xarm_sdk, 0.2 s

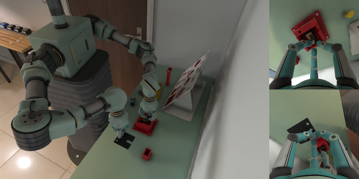R 410 -262 159, 0 0 -100, -37 93 0, 12, tips 0 -14 146, 11 6 146, -13 7 146. L 499 -78 87, 0 0 -100, 14 99 0, 17, tips 0 17 147, 14 -8 146, -14 -8 147. Base. Camera 639 -656 860, -26 68 -69, 94 33 -3
right.set_servo_cartesian([410.2, -261.7, 159.4, -179.9, 0.0, -158.2])
right.set_gripper_position(71)
right.move_thumb(0.0, -14.2, 146.3)
right.move_index(11.0, 6.4, 146.0)
right.move_middle(-13.1, 7.2, 146.1)
left.set_servo_cartesian([498.7, -78.1, 87.2, 179.9, -0.3, 171.7])
left.set_gripper_position(102)
left.move_thumb(0.0, 17.0, 146.5)
left.move_index(13.9, -7.8, 146.3)
left.move_middle(-14.5, -8.2, 146.7)
base.move(0.0, 0.0, 0.0)

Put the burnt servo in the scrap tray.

right.set_servo_cartesian([410.2, -261.9, 159.4, -179.8, 0.0, -158.2])
right.set_gripper_position(0)
right.move_thumb(0.0, -5.9, 142.6)
right.move_index(2.9, 1.3, 141.9)
right.move_middle(-2.9, -0.4, 140.1)
left.set_servo_cartesian([495.7, -79.1, 68.7, 180.1, 0.0, 172.2])
left.set_gripper_position(51)
left.move_thumb(0.0, 12.0, 146.5)
left.move_index(9.9, -5.8, 146.3)
left.move_middle(-10.5, -6.2, 146.7)
base.move(0.1, 0.1, 0.0)
